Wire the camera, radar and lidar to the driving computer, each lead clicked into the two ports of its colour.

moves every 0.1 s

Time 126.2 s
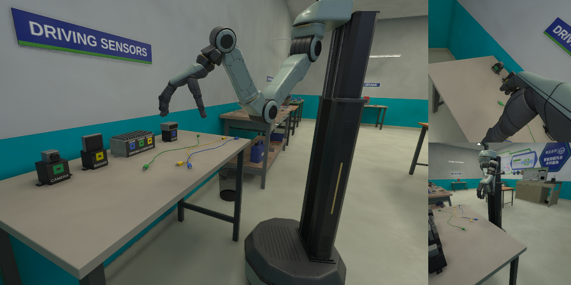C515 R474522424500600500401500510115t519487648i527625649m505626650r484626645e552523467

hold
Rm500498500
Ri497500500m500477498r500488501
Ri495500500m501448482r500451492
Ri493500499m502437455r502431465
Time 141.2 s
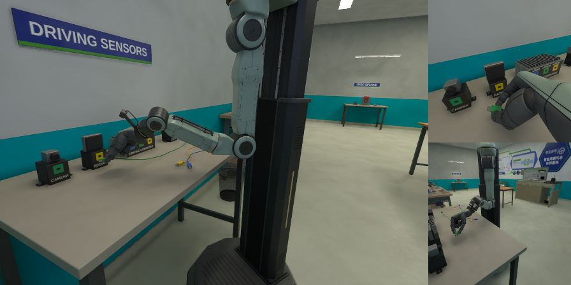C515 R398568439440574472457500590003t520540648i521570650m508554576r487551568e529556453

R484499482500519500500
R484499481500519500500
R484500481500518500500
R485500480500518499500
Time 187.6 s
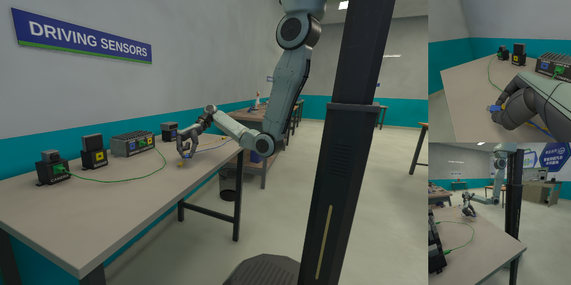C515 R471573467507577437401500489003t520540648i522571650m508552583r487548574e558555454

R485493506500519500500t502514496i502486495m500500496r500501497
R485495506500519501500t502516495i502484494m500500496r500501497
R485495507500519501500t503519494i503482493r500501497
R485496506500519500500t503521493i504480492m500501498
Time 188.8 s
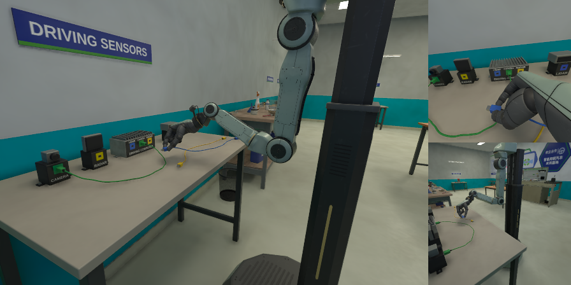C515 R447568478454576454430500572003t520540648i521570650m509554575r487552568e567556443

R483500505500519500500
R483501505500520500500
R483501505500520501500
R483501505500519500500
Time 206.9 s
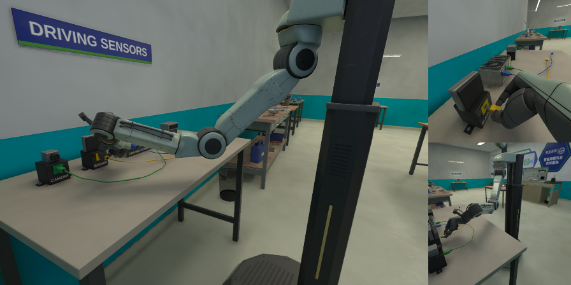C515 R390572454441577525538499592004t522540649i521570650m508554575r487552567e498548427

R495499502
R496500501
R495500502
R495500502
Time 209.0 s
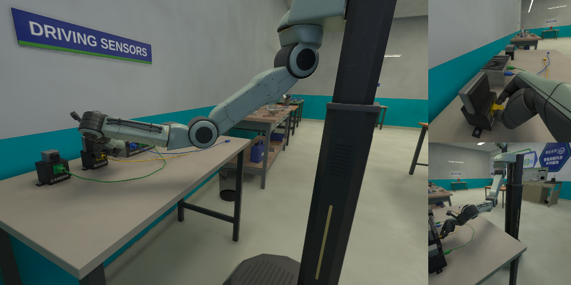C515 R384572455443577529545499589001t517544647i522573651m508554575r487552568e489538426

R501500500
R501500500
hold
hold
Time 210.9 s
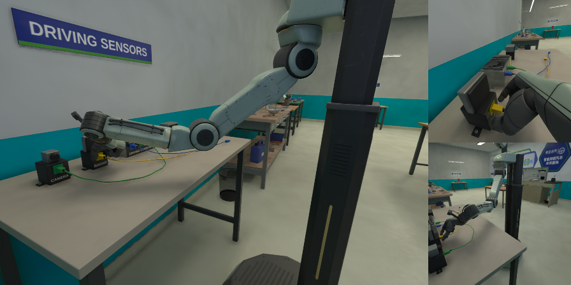C515 R385572455442577529544500590026t519525649i520588650m508553587r487549578e491540426

Rr500499502
Rm500500501
hold
R502497500
R505493499
R510487500499498498500
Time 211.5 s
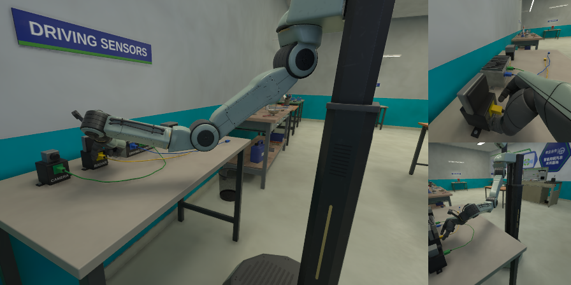C515 R386570455442576529544500590027t519524649i519588650m508552589r487548580e492541426

R516481506498495495500
R520480515497493493500
R522483526497490490500
R522487535497488488500
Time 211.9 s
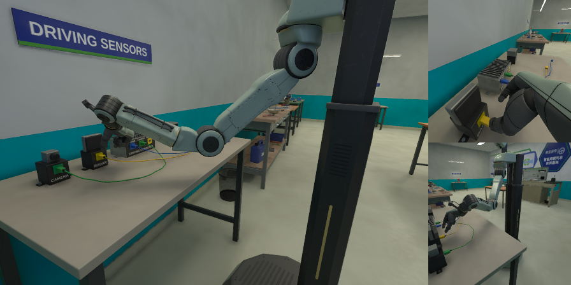C515 R394562460448583519534500594027t519524649i519588650m508552589r487548580e497548431

R522492539497487487500
R521494539498487487500
R521495539498487487500
R522497538499487486500
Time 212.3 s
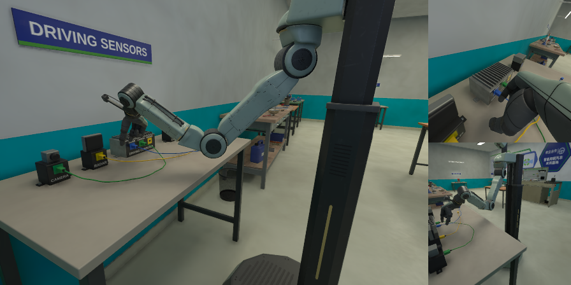C515 R405560476463593505514500599027t519524649i519588650m508552589r487548580e501552442

R523497537500487486500
R524498536501488487500
R526499535501488487500
R527500534501487486500
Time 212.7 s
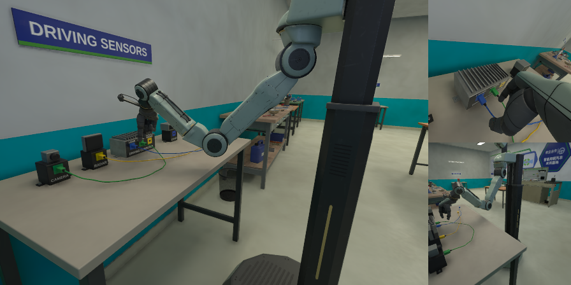C515 R418559491482598499495500600027t519524649i519588650m508552589r487548580e503554452

R527500533502487486500
R528501532503487487500
R529503530504487487500
R530504529505487487500
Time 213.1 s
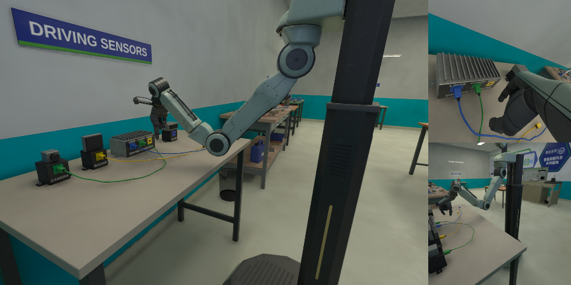C515 R432560505502600500475500597027t519524649i519588650m508552589r487548580e507556459

R531504528505487488500
R531504528505488488500
R532505527506488488500
R533506525507487488500
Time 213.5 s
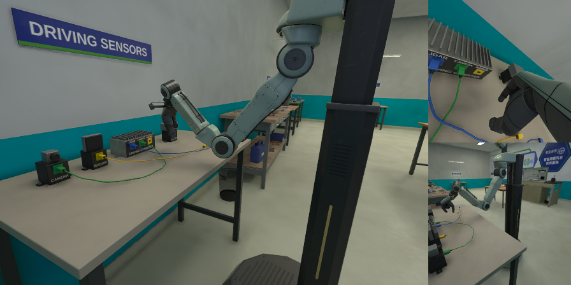C515 R447562517520598509456500590027t519524649i519588650m508552589r487548580e514560463

R534507524507487488500
R534507523508487489500
R534508523509487489500
R535509522509487490500
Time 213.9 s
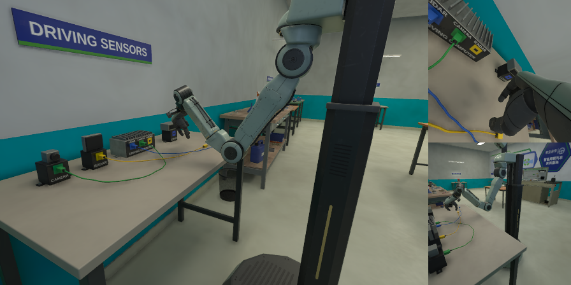C515 R463565527533591525439500579027t519524649i519588650m508552589r487548580e525566463

R536509521509488490500
R535510520509488491500
R533511518509488492500
R529512516509490493500
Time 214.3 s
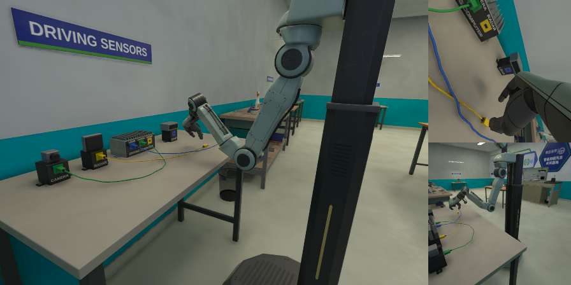C515 R477568535538583541427500568027t519524649i519588650m508552589r487548580e540573460

R522513513508492495500
R515513509505494496500
R507511504503496497500
R502508501
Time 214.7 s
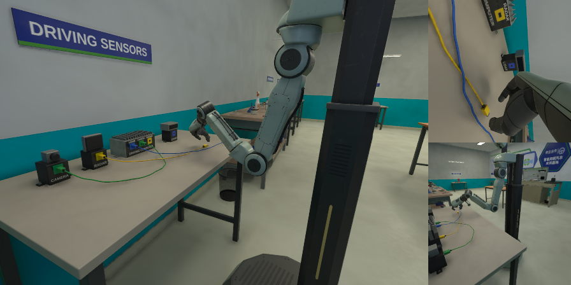C515 R487574540539575553419501559027t519524649i519588650m508552589r487548580e549576456

R500504500
hold
hold
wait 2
R500501502t500503500i500497500
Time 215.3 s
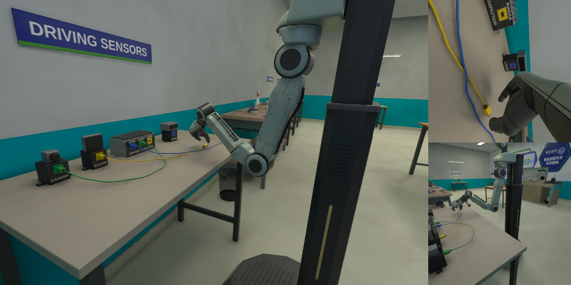C515 R487575540539575554419501558027t519524649i519588650m508552589r487548580e550576455

R501503504t500506500i500495500
R502508505501502500500
R502512504t500505500i500495500
R501515502500502500500t500504500i500495500
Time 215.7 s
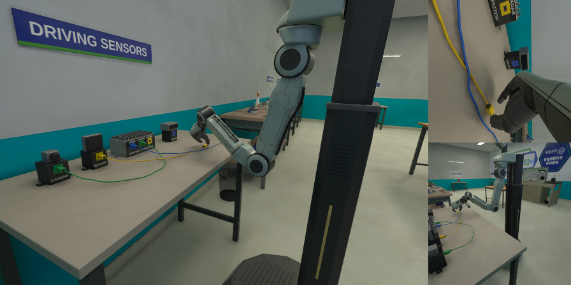C515 R487579542541574553420500560017t519531649i520582650m508552589r487548580e551576455

R500515501t501506499i501493499r500500499
R500511500t500501500i500499500r500500501
R501506499t500504499i500496499r500501500
R501503499t500499500i500501500r500500501
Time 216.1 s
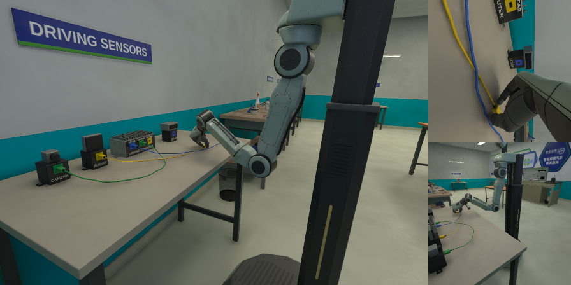C515 R487583542541574553421500561012t520534648i520579650m508552589r487548580e553577454

hold
hold
Rt500502501i500499501
Rt500504501i500498501
Rt500505500i500497500
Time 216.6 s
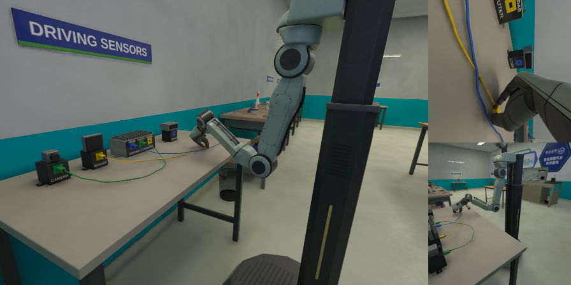C515 R488583542541574553421500561010t519536649i520578650m508552589r487548580e553577453

Rt500506500i501494500
Rt500506500
Rt500505500i501494500
hold
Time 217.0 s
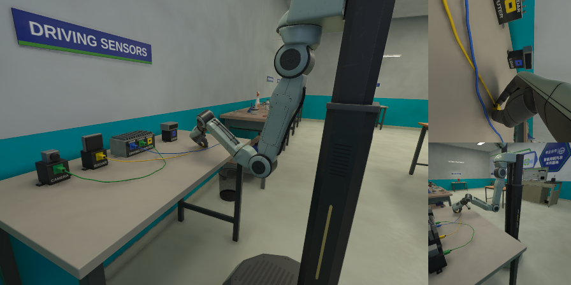C515 R487583542541574553421500561003t520541649i521575651m508552589r487548580e553577453

Rt501509497i502488497m500500499r500500498
Rt502518493i504479492m500500496r500500496
Rt503525490i505473489
Rm500500496r500500496
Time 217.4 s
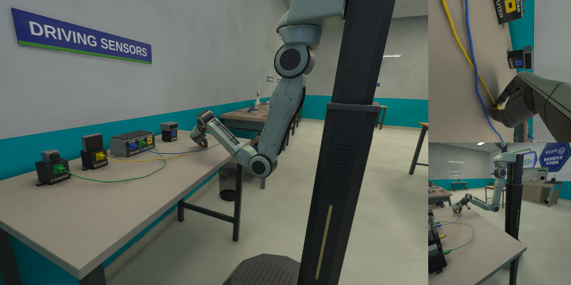C515 R487583542541574553421500561001t520543648i521573651m508552587r487548577e553577453

Rm500500496r500500497
Rm500500496r500500497
Rm500500496r500500497
hold
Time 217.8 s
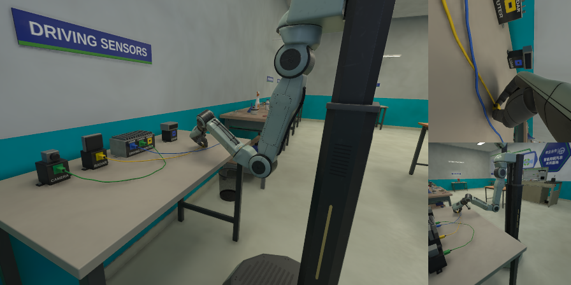C515 R487583542541574553421500561000t520543648i522573650m508553582r487548573e553577453

Rm500500496r500501497
R500499500
R500493500m500501497r500501497
R499485499500497500500t502521492i503477491r500501498
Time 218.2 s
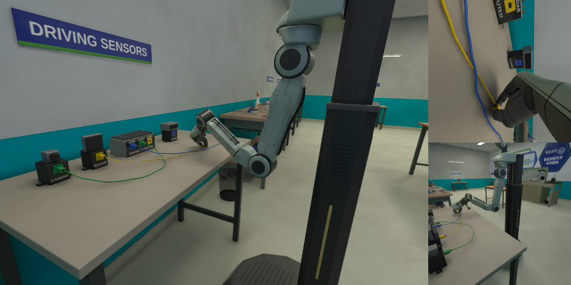C515 R488582542541574553421500561000t520543648i522573651m508553577r487549569e553577454

R496478497500492500500t502514496i502484495m500501498r500501498
R491477494500487500500t502510497i502487496r500502499
R486481491500484500500t502512496i502486495
R483487489499482500500t502515495i502483494
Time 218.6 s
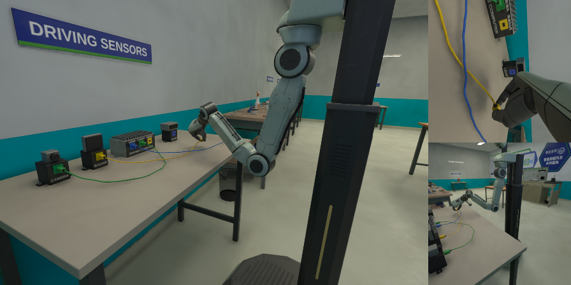C515 R484573541533574559413500549002t520543649i522573651m508554575r487551568e551576455

R480492488499481500500t502518494i503481494m500500501
R479494488500481500500t503521493i504479493
R479495488500481500500t503523491i504477491
R479496488500481501500t503526490i504475489
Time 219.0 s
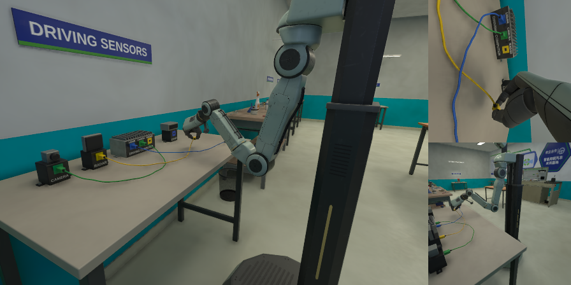C515 R473569535513574566402501518001t520543648i522572651m508554576r487552567e551576456

R479496488499481501500
R479497488499482500500i504475490
R478498488500482500500
R478499488500481500500
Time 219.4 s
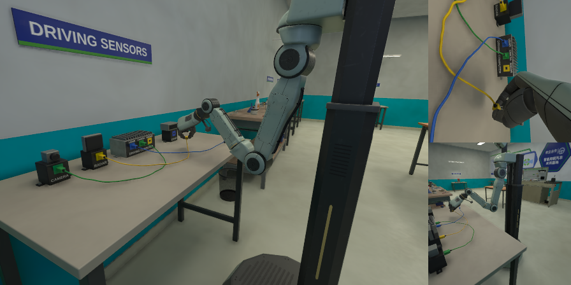C515 R462568531494574567400501490001t519543648i522572650m508554576r487552567e549575458

R479499489499481501500
R479499489499481501500
R479500489499481500500
R478501489499481500500
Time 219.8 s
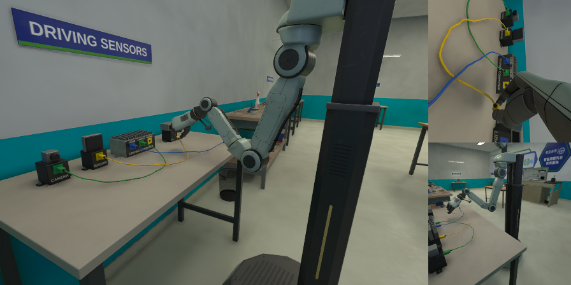C515 R453568526477574563406500465001t519543648i522572650m508554576r487552567e545574462

R478502489500481501500
R479503489500481500500t505525491
R479503490499481500500
R478503490499481500500
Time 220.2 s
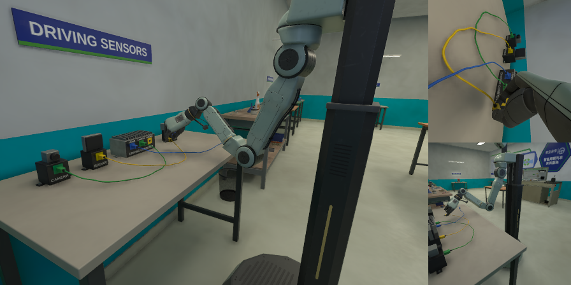C515 R441569521458575552422500437001t520543649i522572650m508554576r487552567e540571467

R478504490500481500500
R478505491500482501500
R479504494499484501500
R482503497499486500500
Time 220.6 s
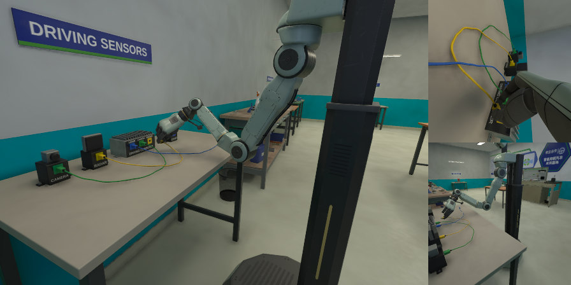C515 R431571517445574539442500419001t520543649i522572650m508554576r487552567e533567473

R485503500500488500500
R488502502500491500500
R492501503499495500500t504522492i503478492
R496501503500497500500t503515495i501485495m500500499
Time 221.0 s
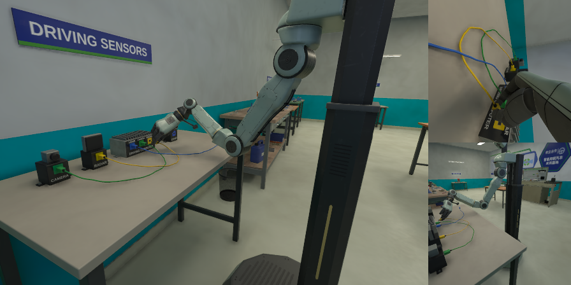C515 R425572517441575530454500411001t520543649i522573650m508554576r487552567e528563478

R499500501500499500500t503511497i501488497
R500500500
Ri502487496
Rt501512496
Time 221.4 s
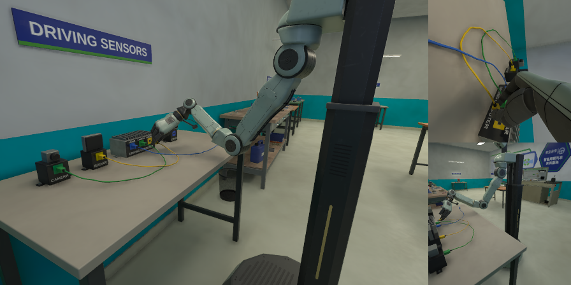C515 R425572518440575530455500411002t522542649i521573651m508554575r487552567e528563479

hold
hold
hold
R497500503
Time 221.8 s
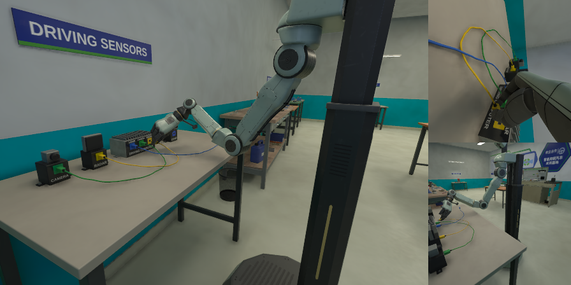C515 R425572518441575530455500411002t521542649i521573650m508554575r487552567e528563479

R494499506
R493499508500500499500
R493499508
R494499505
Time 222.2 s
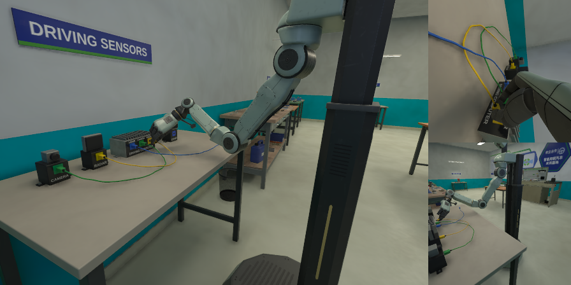C515 R422572521441575530455500411002t521542649i521573650m508554575r487552567e525560481

R496499503
R498500503
R500500504
R499500503
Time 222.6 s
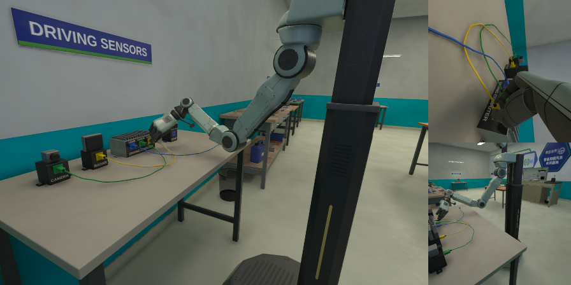C515 R421572522441575530455500411002t521542649i521573650m508554575r487552567e524559482

R497500502t500513496i502486496m500500501
R494500502t501516495i503484495
R493500503t501518494i503481493
R495500503t502520493i504479492
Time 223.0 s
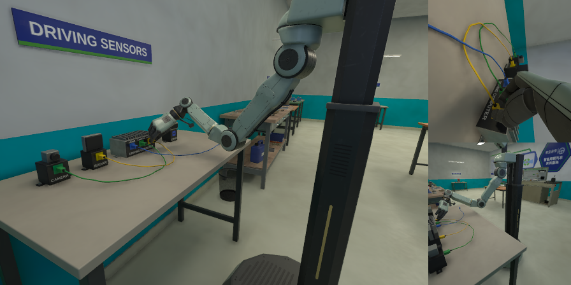C515 R420572523441575530455500411002t521543649i521573651m508554576r487552567e523558483

Rt502523492i504477491
Rt502525490i504475490
hold
Rt502527490i504473489
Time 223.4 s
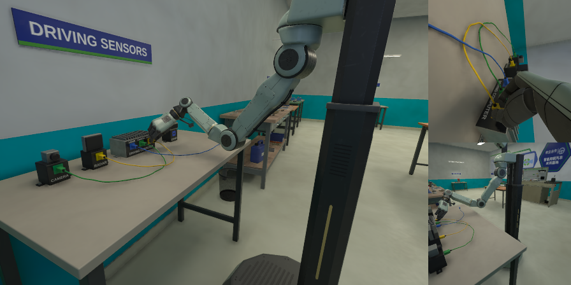C515 R419572523441575530455500411001t521543648i522572650m508554576r487552567e523558483

R495501504t502528489i504472488
R493502505i498471487
R492503506i493471487
R489501507
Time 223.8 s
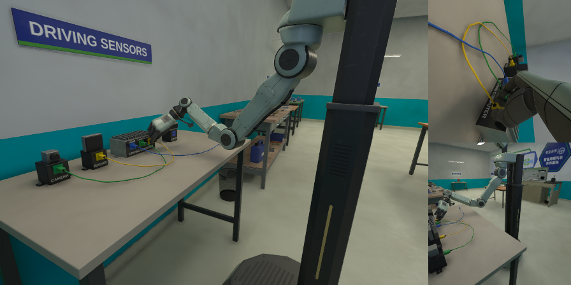C515 R419572524441576529455499411001t522543648i528572651m508554576r487552567e522557484

R489501507t503528489i500470487
R490500507
R491501507
hold
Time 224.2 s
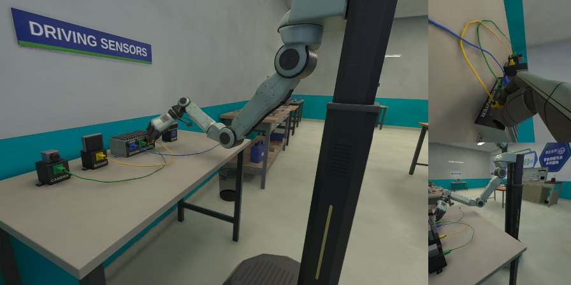C515 R417571524441576529455499411000t525544648i525573651m508554576r487552567e521556485

hold
R498502502
R502501499
R502501499
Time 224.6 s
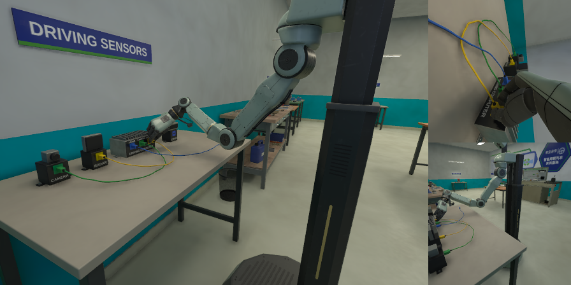C515 R418572524441575530455500411001t523544648i525573651m508554576r487552567e522557484

hold
hold
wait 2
Rt500514495i500484495
Rt501500500i500499500
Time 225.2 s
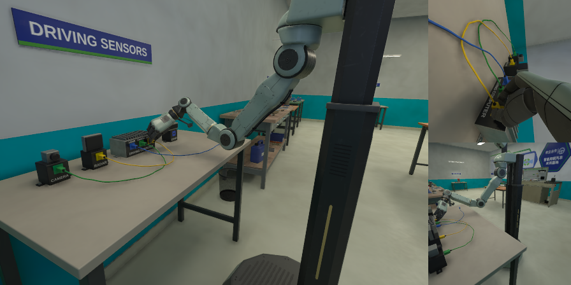C515 R418572524441575530455500411001t522543648i524574651m508554576r487552567e522557484

Rt500499500i501500500
Ri501500500
Rt500499500i500500499
hold
Rt500495499i499504499m500500501r500500501
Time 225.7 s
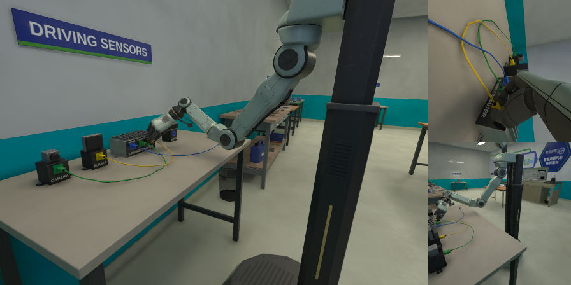C515 R418572524441575530455500411005t522541649i525576651m508554576r487552567e522557484

Rt499491500i498508499m500499506r500498505
Rt498488500i496510499m500498509r500497508
Rt498488501i496509500m500498509r500497508
Rt498491500m499500507r500499506
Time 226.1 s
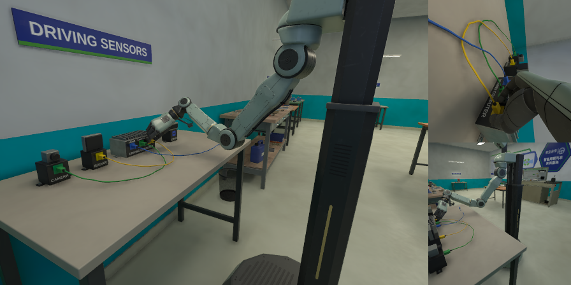C515 R418572524441575530455500411021t521529649i521586650m508552585r487549575e522557484

Ri499502500r500500504
hold
Rm500500501
Rm500500501
hold
R502497499
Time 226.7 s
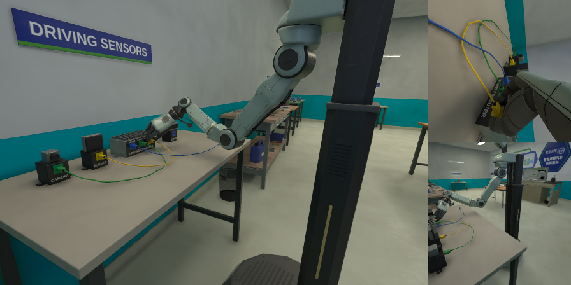C515 R418572524441575530455500411027t520524649i520589650m508552589r487549579e522557484

R505493498
R511487498500503500500
R520481499500508500500
R528479503500513500500
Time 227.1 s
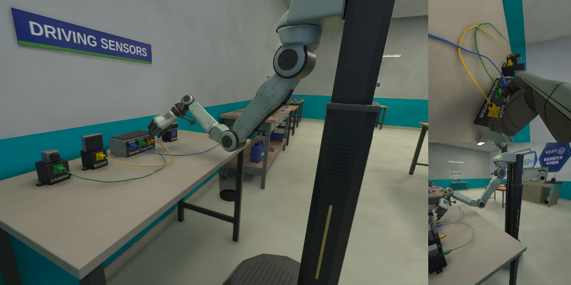C515 R422568523442575532451500413027t520524649i520589650m508552589r487549579e525559482

R532483509500517500500
R534489514500518500500
R535493517500519500500
R536495519500519500500
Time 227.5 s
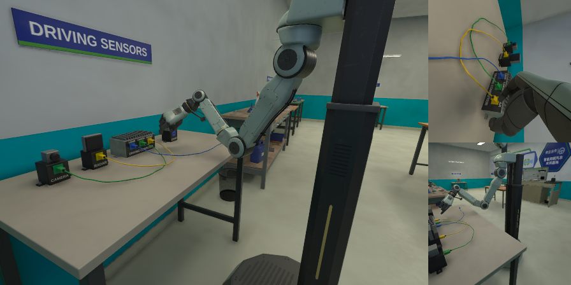C515 R439561529453575547429500430027t520524649i520589650m508552589r487549579e534566478

R536496519500519500500
R535498519500520499500
R534499520500520499500
R534499520501519500500
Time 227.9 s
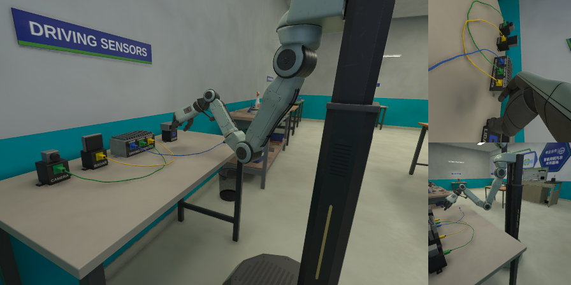C515 R455559537469575558411499454027t520524649i520589650m508552589r487549579e541570473

R535500520501519500500
R535502519500519499500
R535502520500519499500
R534503520501519499500
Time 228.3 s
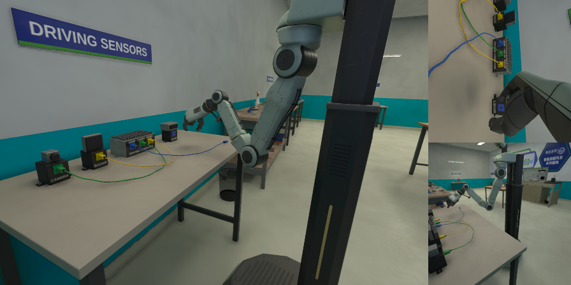C515 R470560544485575564403499477027t520524649i520589650m508552589r487549579e548573469

R534505520501520499500
R534505520501520499500
R534506520501519499500
R534507520500519500500
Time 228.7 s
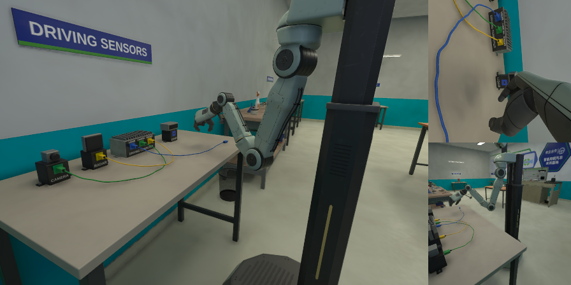C515 R487561552504575566400500507027t520524649i520589650m508552589r487549579e552575466

R534508521500519500500
R534509521501519499500
R533510520501520499500
R531511519500519499500
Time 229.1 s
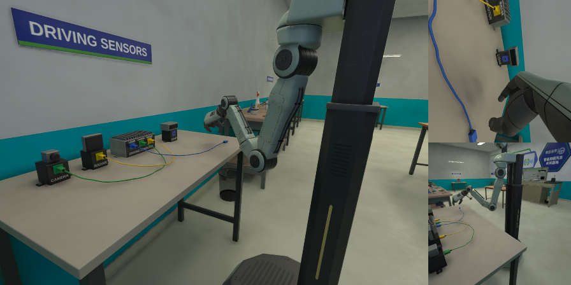C515 R505565561525575561408500539027t520524649i520589650m508552589r487549579e555576464

R529513518500517499500
R524514516501515499500
R518514512501512499500
R510513508500508499500
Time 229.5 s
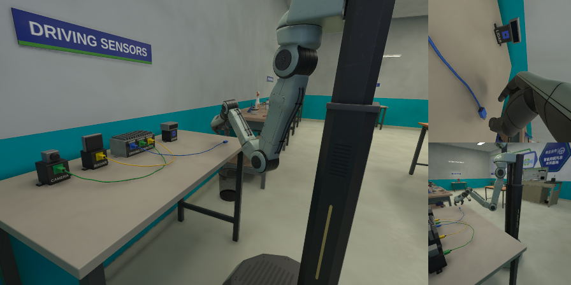C515 R516571567538575554418500557027t520524649i520589650m508552589r487549579e557576462

R504511504500505499500
R500507501
hold
R500501500
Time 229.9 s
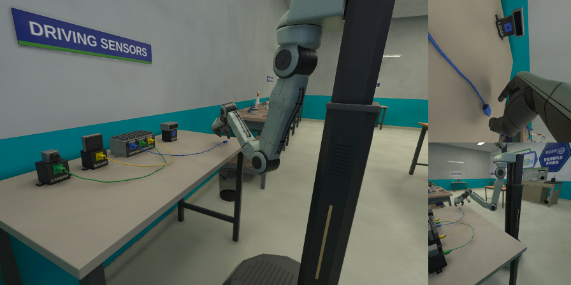C515 R518574568542574552422501562027t520524649i520589650m508552589r487549579e557576462

hold
hold
hold
R500503501500501500500t500503500i500497500
R501507502t500505500i500496500
